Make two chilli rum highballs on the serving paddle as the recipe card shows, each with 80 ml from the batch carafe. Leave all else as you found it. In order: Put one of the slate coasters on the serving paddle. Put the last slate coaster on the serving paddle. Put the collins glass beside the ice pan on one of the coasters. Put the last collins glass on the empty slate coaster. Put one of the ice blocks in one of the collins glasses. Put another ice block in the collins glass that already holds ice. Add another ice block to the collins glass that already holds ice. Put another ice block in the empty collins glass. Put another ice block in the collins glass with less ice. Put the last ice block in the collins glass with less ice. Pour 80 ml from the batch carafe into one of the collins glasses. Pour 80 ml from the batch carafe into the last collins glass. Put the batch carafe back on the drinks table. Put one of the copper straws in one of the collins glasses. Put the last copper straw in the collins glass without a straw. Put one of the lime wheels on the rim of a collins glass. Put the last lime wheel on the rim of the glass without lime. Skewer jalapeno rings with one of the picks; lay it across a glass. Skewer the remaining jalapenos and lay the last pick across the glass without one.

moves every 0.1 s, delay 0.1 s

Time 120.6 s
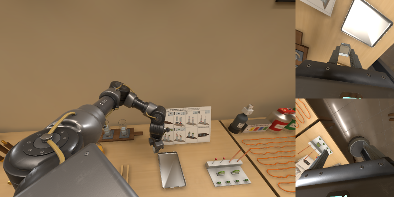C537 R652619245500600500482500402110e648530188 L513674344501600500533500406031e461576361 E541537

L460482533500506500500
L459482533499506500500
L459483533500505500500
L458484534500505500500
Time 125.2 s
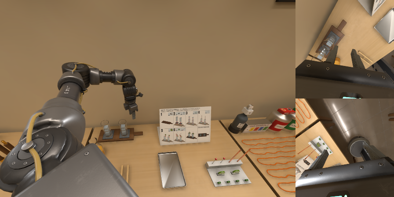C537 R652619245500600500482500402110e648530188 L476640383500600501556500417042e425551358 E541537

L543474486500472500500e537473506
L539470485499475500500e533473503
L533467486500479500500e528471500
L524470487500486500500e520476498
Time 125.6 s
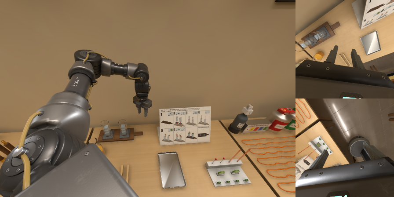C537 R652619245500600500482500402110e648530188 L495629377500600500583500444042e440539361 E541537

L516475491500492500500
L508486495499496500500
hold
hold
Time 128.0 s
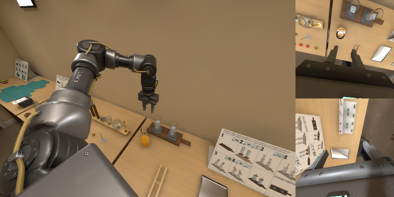C537 R652619246500600500482500402110e648530188 L502619373500600500590500457042e445532360 E541537

B499500587
L499499499 B500500588
B500500587
B500500586
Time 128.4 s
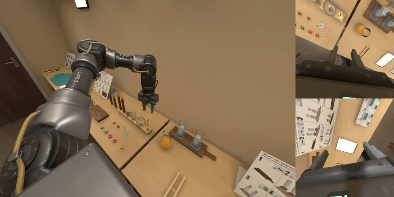C537 R652619246500600500482500402110e648530188 L502619373500600500590500457042e445532360 E541537

B500500586
B500500584
B500500580
R500499499 B500500578
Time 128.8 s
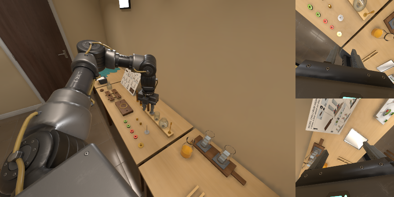C537 R652619246500600500482500402110e648530188 L502619373500600500590500457042e445532360 E541537

B500500574
B500500569
R500500499 L501499499 B500500566
R500500499 B500500559
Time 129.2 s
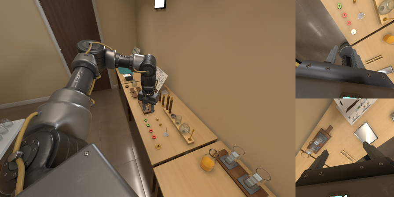C537 R652619246500600500482500402110e648530188 L502619373500600500590500457042e445532360 E541537

B500500555
B500500548
R500500498 L501500499 B500500543
B500500536
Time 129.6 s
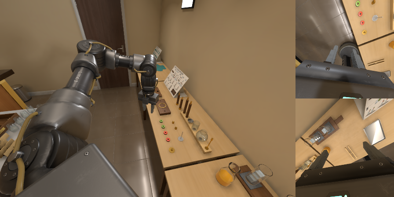C537 R652619246500600500482500402110e648530188 L502619373500600500590500457042e446532360 E541537

B500500529
R501500499 B500500522
L501499499 B500500516
R501500498 L502499499 B500500509
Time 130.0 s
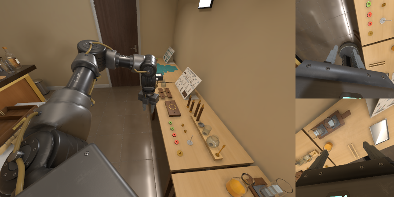C537 R652619245500600500482500402110e648530188 L502619373500600500590500457042e446532360 E541537

hold
L501500500
hold
hold
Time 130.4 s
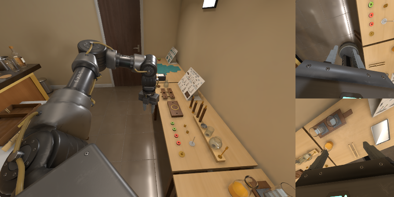C537 R652619245500600500482500402110e648530188 L503619373500600500590500457042e446532360 E541537

hold
E499500
E487503
E462508
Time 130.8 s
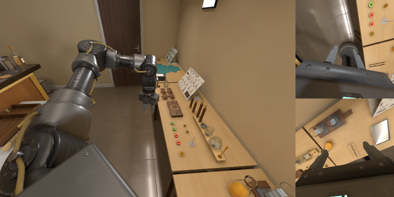C537 R652619245500600500482500402110e648530188 L502619373500600500591500458042e446532360 E541537

E429514
E396521
E369526
E352530
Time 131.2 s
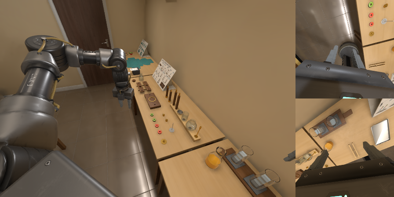C540 R643618280500600500506500400110e652529223 L467618369500600500598500480042e416531343 E528540

E346531
E351530
E368526
E396521
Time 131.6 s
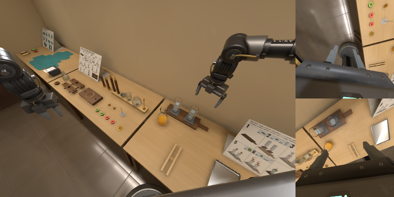C548 R573614358500600500569500428110e617525321 L381614313500600500588500548042e359527260 E488548

E432514
hold
hold
hold
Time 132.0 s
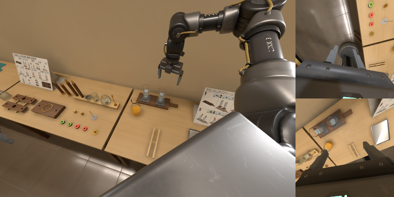C551 R531612374500600500587500451110e584524351 L361612274500600500570500571042e355525217 E471551

hold
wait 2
R499502499501499500500
R493513498504494503500
R487527496507488506500
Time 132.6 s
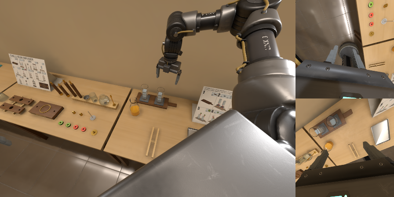C551 R530613374500600501588500452110e583524352 L361612273500600500569500572042e355525216 E470551

R482540493511482509500
R479546491514479510500
R478548487516478510500
R479547485517478509500e505533502
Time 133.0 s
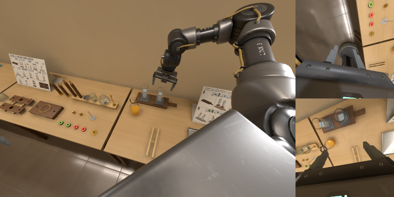C551 R524625372490599511595513470110e586534353 L361612273500600500569500572042e355525216 E470551

R479547482518479508500
R480546481518479508500
R481545479519479507500e511554493
R482544480521480506500e513561488
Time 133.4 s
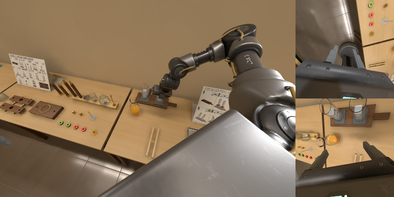C551 R515644366473592528596527505110e587549354 L361612273500600500569500572042e355525216 E470551

R481543482521482505500e509562486
R481541485521484504500e506565481
R478541489522484503500e496567479
R476542493524485502500e482565480
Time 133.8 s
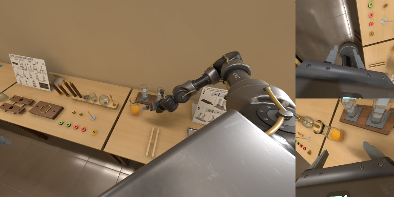C551 R506664357455578543587527542110e590574349 L361612273500600500569500572042e355525215 E470551

R474538500524486502500
R474534505522487501500
R476527508519490501500e475542481
R480521508516493501500e480534482
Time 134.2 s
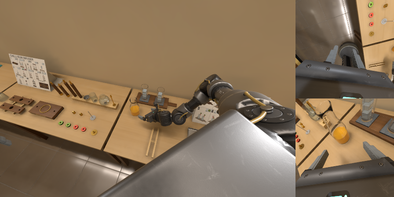C551 R496680357443561555576512564110e580597342 L361612273500600500569500572042e355525216 E470551

R486515505512495500500e484524486
R490509504508496500500
R494504502504498500500
hold
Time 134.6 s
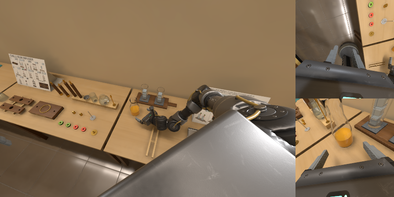C551 R489687359438551560570501572110e573607336 L361612273500600500569500572042e355525216 E470551

hold
hold
hold
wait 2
R492504509
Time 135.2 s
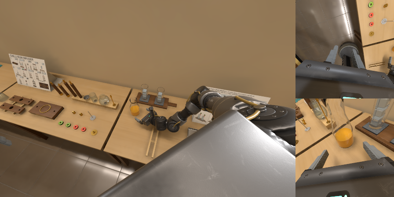C551 R489687359438550560570500572110e573608336 L361612273500600500569500572042e355525216 E470551

R483507518
R476508525
R474509527500500500500
R474509526
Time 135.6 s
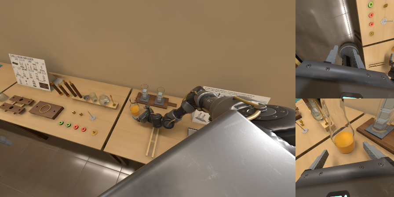C551 R481690367438550560569500572110e568608336 L361612273500600500569500572042e355525216 E470551

R476508524
R480506520
R485504516
R492502509
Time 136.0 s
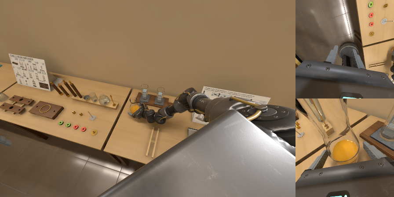C551 R472693375438550560569500572110e558610335 L361612273500600500569500572042e355525216 E470551

R497501503
hold
R501500499500500500460
R501500499500500500460
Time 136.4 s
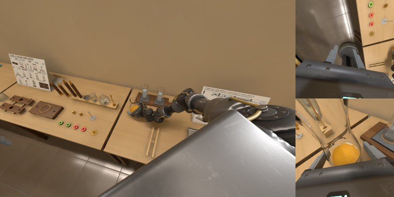C551 R470694378438550560569500572110e555611335 L361612273500600500569500572042e355525216 E470551

R500500500500500500460
R500500500500500500460
R500499500500500500460
R500499500500500500490
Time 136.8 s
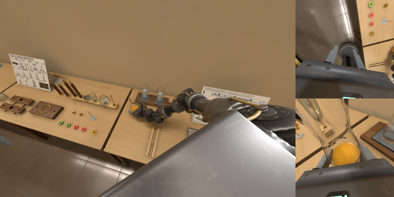C551 R470694378438550560569500572080e555611334 L361612273500600500569500572042e355525216 E470551

R500499500500500500490
R500499500500500500490
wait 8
R500490500
R500481500e507486512
R500476500
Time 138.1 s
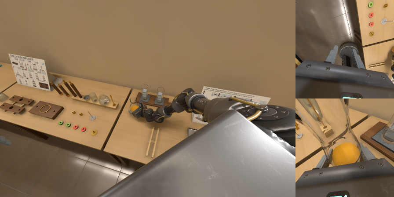C551 R470693377438550560569500572080e556610335 L361612273500600500569500572042e355525215 E470551

R500478499
R500486499
R500493500
hold
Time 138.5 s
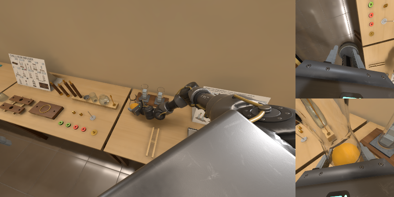C551 R470685377438550560570500572080e559605339 L361612273500600500569500572042e355525215 E470551

hold
hold
hold
R500499499
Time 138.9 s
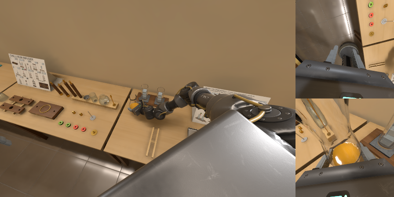C551 R470685377438550560569500572080e559605339 L361612273500600500569500572042e355525215 E470551

hold
hold
R501499499
hold
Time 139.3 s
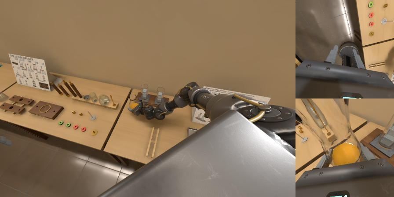C551 R470685377438550560569500572080e559605339 L361612273500600500569500572042e355525215 E470551

R502498499500500501500
R506494499497500504500
R512490499493500507500
R517488500489500511500
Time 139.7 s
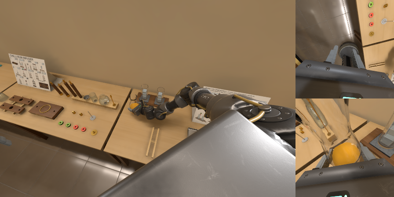C551 R471685377437550559569503572080e560604340 L361612273500600500569500572042e355525215 E470551

R519489500488500513500
R521490500487500513500
R520490500487500513500
R520489500487500513500
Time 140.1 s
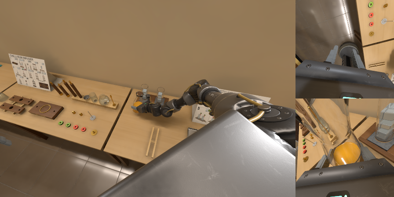C551 R478681377429548551567526569080e571601341 L361612273500600500569500572042e355525215 E470551

R520490501487500514500
R520489501487500514500
R520490501487500513500
R519487501487500513500
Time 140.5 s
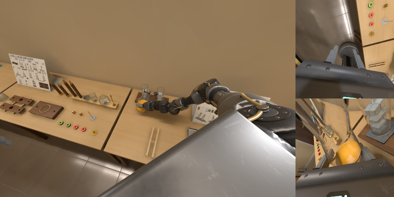C551 R485677378421543543561549563080e581599340 L361612273500600500569500572042e355525215 E470551

R519487501487500513500e515496497
R518486501487500513500
R516484501487500513500
R515482501488500513500
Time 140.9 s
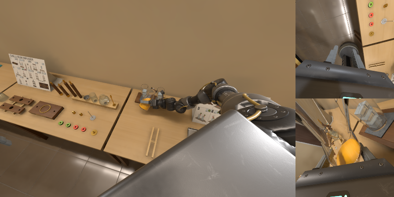C551 R493673378413536535550570551080e588597338 L361612273500600500569500572042e355525215 E470551

R512482500488500513500
R508483501490500511500
R505487500493500508500
R502491500496500504500
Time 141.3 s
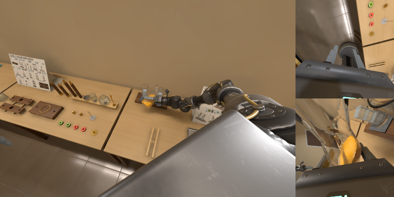C551 R499666379408525529535586536080e593597336 L361613273500600500569500572042e355525215 E470551

hold
hold
hold
R499494499495500506500
